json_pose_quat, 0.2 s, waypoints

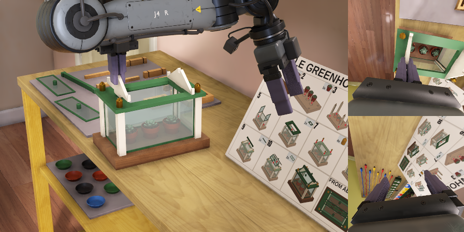R 405 -304 261, 32 -22 -92, 56 83 0, 94. L 99 24 205, 0 0 -100, 96 27 0, 7. Base. Camera -17 -1251 688, 18 89 -42, 98 -20 0
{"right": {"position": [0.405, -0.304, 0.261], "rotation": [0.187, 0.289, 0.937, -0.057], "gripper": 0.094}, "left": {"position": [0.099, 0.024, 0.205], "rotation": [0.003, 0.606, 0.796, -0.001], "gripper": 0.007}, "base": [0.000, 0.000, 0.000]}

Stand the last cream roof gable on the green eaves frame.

{"right": {"rotation": [0.183, 0.285, 0.939, -0.059]}, "left": {"position": [0.098, 0.025, 0.200], "gripper": 0.000}}
